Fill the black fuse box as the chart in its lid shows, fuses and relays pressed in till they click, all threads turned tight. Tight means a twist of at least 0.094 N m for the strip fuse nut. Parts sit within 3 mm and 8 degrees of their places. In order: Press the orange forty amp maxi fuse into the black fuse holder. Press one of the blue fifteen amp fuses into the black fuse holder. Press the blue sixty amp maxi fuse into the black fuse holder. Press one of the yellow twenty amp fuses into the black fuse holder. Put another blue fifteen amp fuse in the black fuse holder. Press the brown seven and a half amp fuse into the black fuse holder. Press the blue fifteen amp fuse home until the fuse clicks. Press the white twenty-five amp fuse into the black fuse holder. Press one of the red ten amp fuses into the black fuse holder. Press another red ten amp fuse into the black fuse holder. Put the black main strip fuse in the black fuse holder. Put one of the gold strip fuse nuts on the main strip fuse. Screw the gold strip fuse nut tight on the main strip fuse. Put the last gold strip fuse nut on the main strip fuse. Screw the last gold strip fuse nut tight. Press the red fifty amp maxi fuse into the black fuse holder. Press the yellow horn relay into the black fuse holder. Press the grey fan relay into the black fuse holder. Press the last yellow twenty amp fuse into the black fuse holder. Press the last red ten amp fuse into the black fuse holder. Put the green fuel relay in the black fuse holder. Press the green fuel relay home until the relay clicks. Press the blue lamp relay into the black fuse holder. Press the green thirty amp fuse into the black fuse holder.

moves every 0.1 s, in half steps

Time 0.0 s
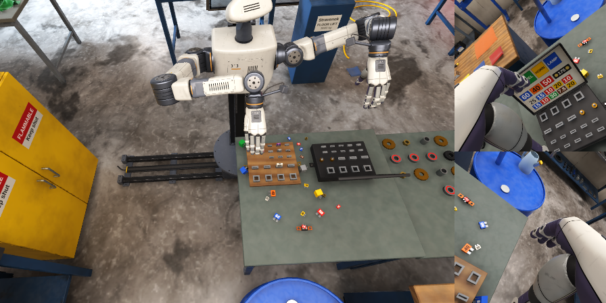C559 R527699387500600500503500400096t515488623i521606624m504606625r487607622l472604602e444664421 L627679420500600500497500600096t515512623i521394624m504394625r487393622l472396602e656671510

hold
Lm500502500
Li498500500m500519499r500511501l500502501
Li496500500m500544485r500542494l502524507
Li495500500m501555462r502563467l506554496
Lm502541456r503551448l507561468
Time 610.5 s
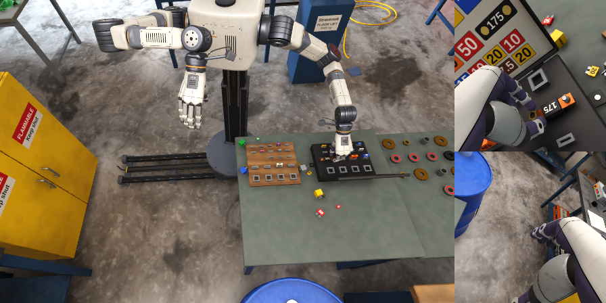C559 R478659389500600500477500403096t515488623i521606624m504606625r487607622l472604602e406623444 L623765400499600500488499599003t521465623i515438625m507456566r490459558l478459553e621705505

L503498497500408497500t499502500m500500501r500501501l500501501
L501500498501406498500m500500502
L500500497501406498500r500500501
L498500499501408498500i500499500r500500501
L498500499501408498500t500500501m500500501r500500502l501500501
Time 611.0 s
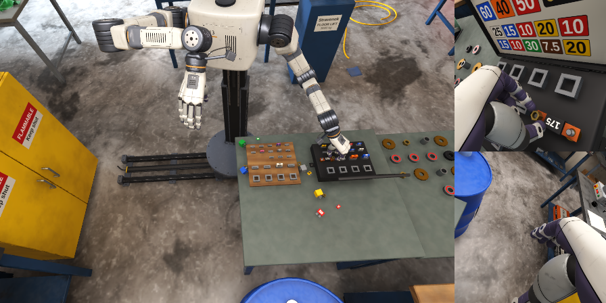C559 R478659389500600500477500403096t515488623i521606624m504606625r487607622l472604602e406623444 L623764400500600500417500556008t517470624i515438625m507456568r491460560l478460554e598727498

L500500497500408500500t502498500r500500501
L498502496500420500500
L498502493501440498500t507496499e463516438
L498500493501464498500t510496499
Lt513496499
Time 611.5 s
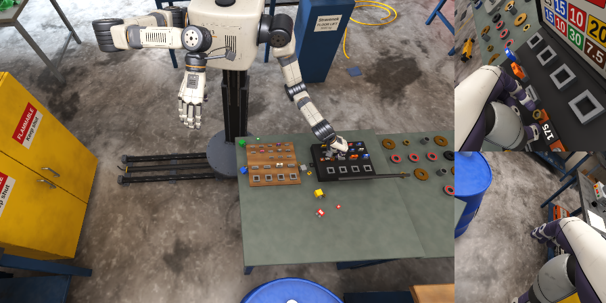C559 R478659389500600500477500403096t515488623i521606624m504606625r487607622l472604602e406623444 L623764401500600500400500504007t510470624i516437625m507456568r491460560l479460555e585735482

Lt516496499
Lt517495499
L501502490t519495499
L502504488499506502500t520494498
L500506487499514502500t521494498
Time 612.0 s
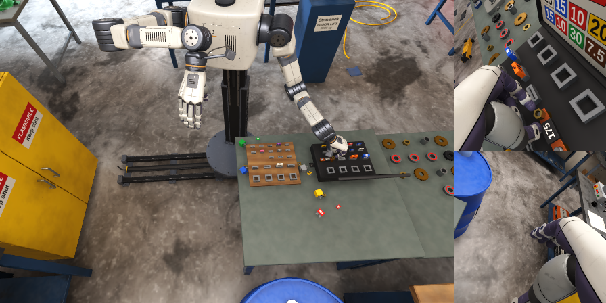C559 R477658389500600500477500403096t515488623i521606624m504606625r487607622l472604602e406623444 L623764401500600500400500507007t512469624i516437625m507456568r491460560l479460555e585735482

L502506486499518502500t522494498
L502508486499516502500t515495500i500500501m499500506r499500505l500501505
L502508486499512502500t506495501i500502501r499500506
L500508484499508502500t503495500i500503500
Lt503493500i501506500
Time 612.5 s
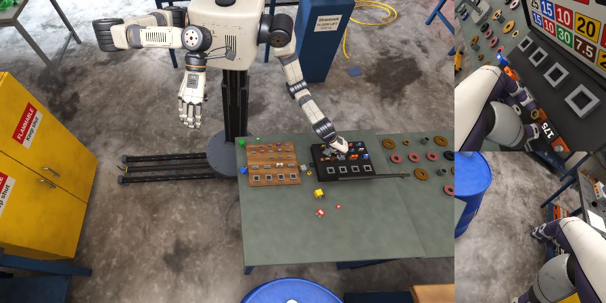C559 R477659389500600500477500403096t515488623i521606624m504606625r487607622l472604602e406623444 L623765400499600500402499518006t509469625i516439625m506457574r490460566l479461560e587734485

L501504490498504499500t505492500i500505500
L502504494498522499500i499500500
L501504496500546500500t507490499i500499499
L503506497500572500500t506490499i500502499e558468561
L503506497500594500500t506489497i502509498m500500499r500500499l500500499
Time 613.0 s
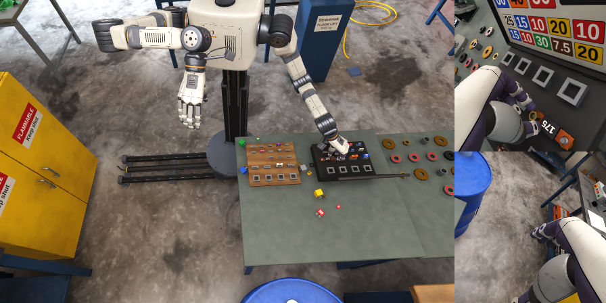C559 R477659389500600500477500403096t515488623i521606624m504606625r487607622l472604602e406623444 L623764399499600500411499546004t510466626i515438626m506456574r490460566l479461560e593731493

L504506498500604500500t505484495i502515496m500500497r500500497l501500497
L503508500500606500500t504478492i503520493
L503506500500602500500m500500497r500500497
L501504498500600500500t501479493m500500497r500500497l501500497
L501504498500598500500m500500497
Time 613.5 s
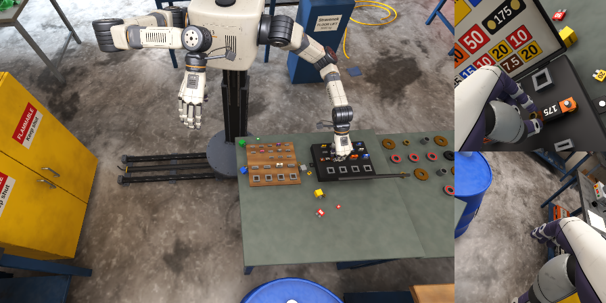C559 R478659389500600500477500403096t515488623i521606624m504606625r487607622l472604602e406623444 L623765399500600501492499600001t514465625i516443625m506456570r490460562l479461556e618709505

L501504498500590503500m500500497r500500497e571408468
L504504498500584503500m500500497r500499497l500500498
L503504497499570502500
L503502497497556500500m500500497r500499497l500499498
L503502497500534500500
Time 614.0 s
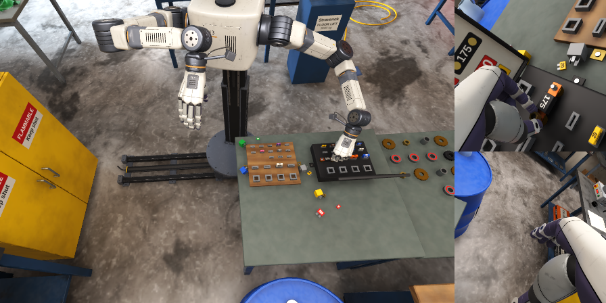C559 R477659389500600500477500403096t515488623i521606624m504606625r487607622l472604602e406623444 L623765399500600500552500585001t514465625i516443625m506456566r490459558l479460553e628695497

L503504497500514500500t500485495i502511496
Lt500496499i501503499m500500501r500500501l500501501
L501502498500500500500t500501500i500499500
L501504498500498500500t500503500i500497500
L501504498500492500500t500506500i499494500m500500501r500500501
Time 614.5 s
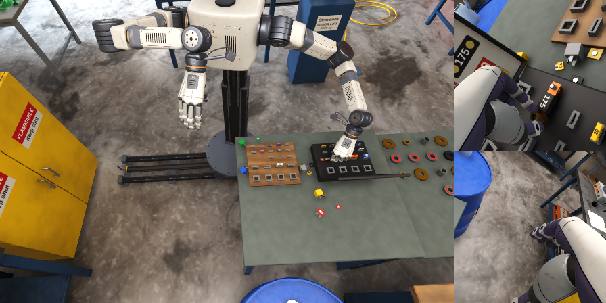C559 R477659389500600500477500403096t515488623i521606624m504606625r487607622l472604602e406623444 L623765399500600501554499584004t514468626i516442625m506456566r490459558l478461553e629696495

L503502500500472500500t501506499i499491500m500500502r500501503l501500502
L502500501500452500500t501504499i498489501m500500502r500502503e494502529
L499498502500434500500t501500499i499496500m500500502r500502503l500499504e475532539
L497496500500422500500i500501500m500500502r500500502l500500503e460556539
L500496500500412500500t500498500m500500502r500500502l500500503
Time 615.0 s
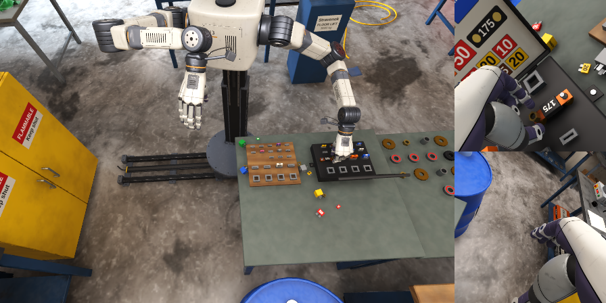C559 R478659389500600500477500403096t515488623i521606624m504606625r487607622l472604602e406623444 L623765399499600501502499600012t515472625i515434625m506456569r490461563l479461557e624702503

L501496498500408500500t500499500m500500502r500500502
L503498497501406498500m500500502r500500502l500500502
L501500498501406498500i500501500m500500502
L501500498501406498500m500500502r500499501
L500500500501408498500m500500502r500499501
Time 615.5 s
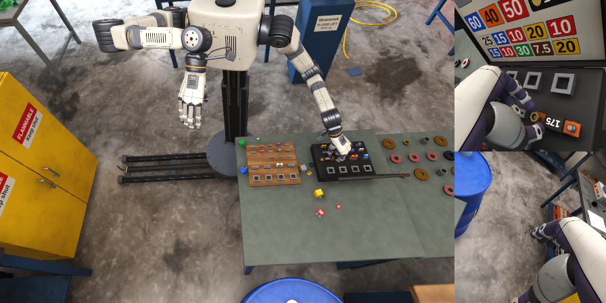C559 R478659389500600500477500403096t515488623i521606624m504606625r487607622l472604602e406623444 L623764399499600500425499567010t515471625i515435625m506456572r490461565l478461560e604723500

L498500499501408498500m500500502
L500502500501410498500
L500502497501424498500t502499500m500500501
L498502496503444500500t505498500
L498502496503470500500t508498500
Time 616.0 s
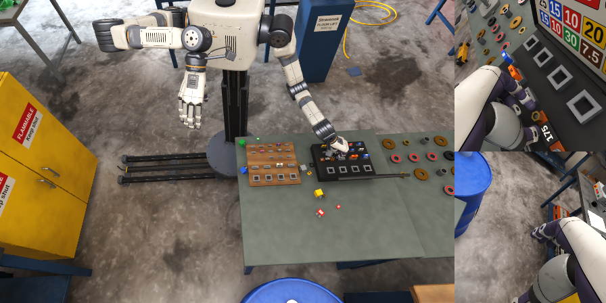C559 R478659389500600500477500403096t515488623i521606624m504606625r487607622l472604602e406623444 L623764400499600500400499506010t507471624i515435625m507456574r490460566l478461560e587734483

Lt511498500
L499502494500498500500t512499500
Lt514499500
Lt515499500
L499502492500510500500t516498500
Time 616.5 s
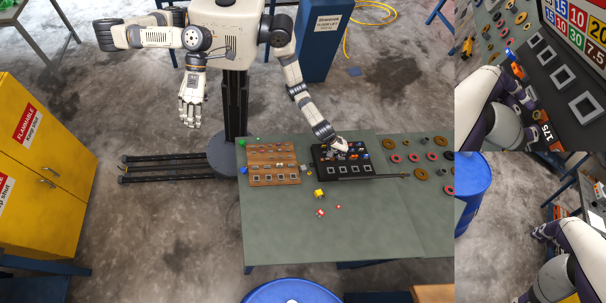C559 R478658389500600500477500403096t515488623i521606624m504606625r487607622l472604602e406623444 L623764400500600500400500505010t509471623i515435625m507456574r490460566l478461560e586735482

L499504489500520500500t517498501
L499506489499524502500
L499508492499524502500t512495501i500504500
L499506492499516502500t506493500
L501506490500508500500t504493500i500505500
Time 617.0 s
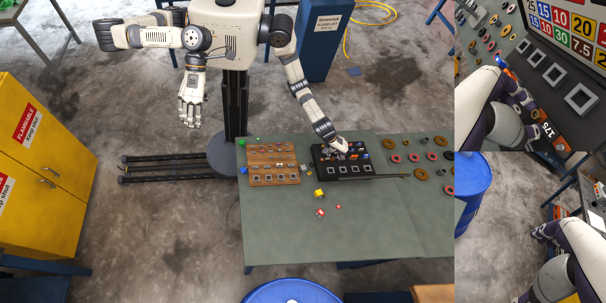C559 R478658389500600500477500403096t515488623i521606624m504606625r487607622l472604602e406623444 L623765400499600500402499521008t511470625i515438625m507456574r490460566l478461560e589733487

Lt504492499i500505500
L501504493500506500500t505491499i500501500
L501504496500526500500t506490499i500500499
L503506497500550500500i500500499e540476546
L503506497500574500500t506490499
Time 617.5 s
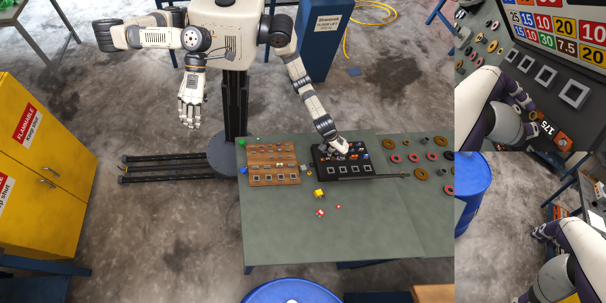C559 R477659389500600500477500403096t515488623i521606624m504606625r487607622l472604602e406623444 L623764399500600500411500546005t511467625i515438625m507456574r490460566l478461560e593731491

L503506497500592500500
L503506500500600500500t503494499
L506506499500604500500t503489497i501507498m500500499r500500499l501500499
L504506498499600502500t502484494i502513496m500500497r500500497l501500497
L504506498499594502500t502480492i503515494
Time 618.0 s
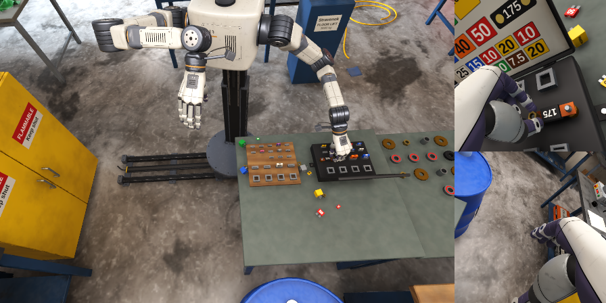C559 R477659389500600500477500403096t515488623i521606624m504606625r487607622l472604602e406623444 L623765400499600500480500598000t516464625i516441625m507456572r490460564l479461558e615712505

L504504498500592500500m500500497r500500497l501500497
L503504497500586500500t500481493i502514495m500500497r500500497l500500498e563414462
L504502495500578500500m500500497l500500498
L504500495499566502500m500500497r500500497l500500498
L502502494499552502500m500500497l500499498
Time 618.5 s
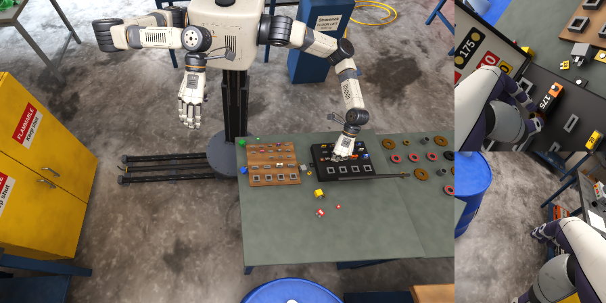C559 R477659389500600500477500403096t515488623i521606624m504606625r487607622l472604602e406623444 L623765400500600501547499588000t517464625i516442625m507456568r491460560l479461554e629694498

L502502494499530502500t499481493m500500497r500499497l500499498
Lt499487496i502509497m500500499r500500499l500500499
Lt499497499i500502499m500500501r500500501l500501501
L501502496500500500500t499501500i500498500m500500502
L501502496500498500500t499503500i500496500
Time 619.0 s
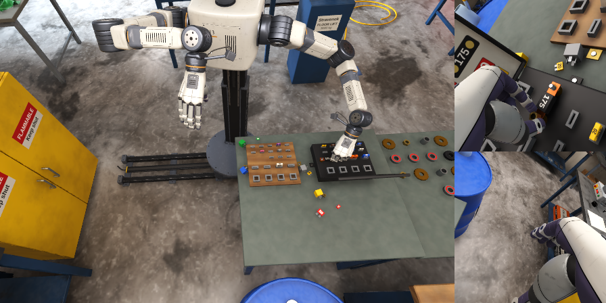C559 R477659389500600500477500403096t515488623i521606624m504606625r487607622l472604602e406623444 L623765399499600501553500585003t518467625i516441624m507456567r491460559l479461554e629694495

L503502497500490500500t499503499i500495500
L501500498500470500500
L500498500500450500500i499496501e496502530
L499498502500436500500i500501500e471540541
L499498502500424500500i500502500e444580542
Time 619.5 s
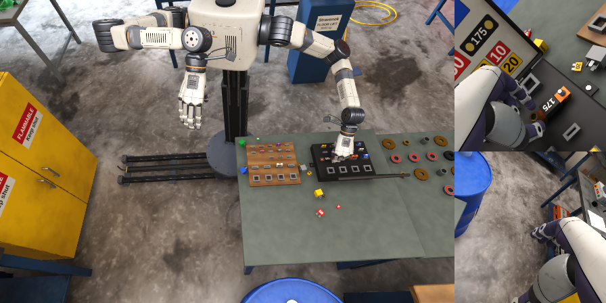C559 R478659389500600500477500403096t515488623i521606624m504606625r487607622l472604602e406623444 L623765399499600501516500599007t517469624i516437625m507456568r491460560l478461554e627697501

L500496500500414500500e428594534
L501496498501410498500t499502500i499500500m500500502r500500502l500500502
L500498497501408498500m500501504r500499503
L500500497501406498500i499498501r500500504
L501500498501408498500t499501500m499501503r499499503l500500502
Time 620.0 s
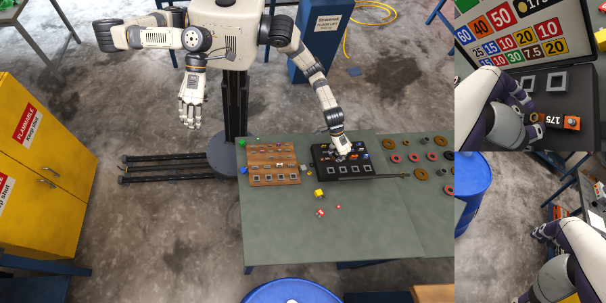C559 R478659389500600500477500403096t515488623i521606624m504606625r487607622l472604602e406623444 L623764399499600500438499578009t516471624i515436625m507457571r491460563l478461556e606721503

L500502500501408498500t499500500m499500502r499500502
L500502500501406498500m500500502r500500502
L500502500501408498500r500500502l501500502
L497502497503426500500
L498502499503444500500
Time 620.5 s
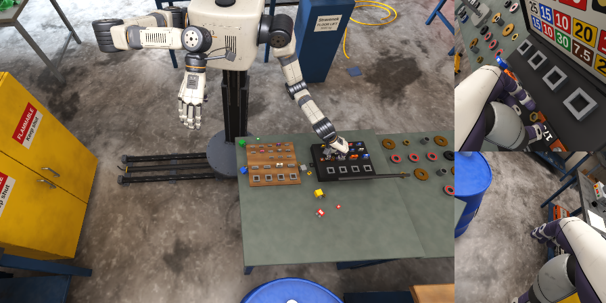C559 R477659389500600500477500403096t515488623i521606624m504606625r487607622l472604602e406623444 L623764399499600499401500513009t515471624i515436626m507457573r490460566l479461559e586734485

L500502500503468500500
hold
hold
hold
hold
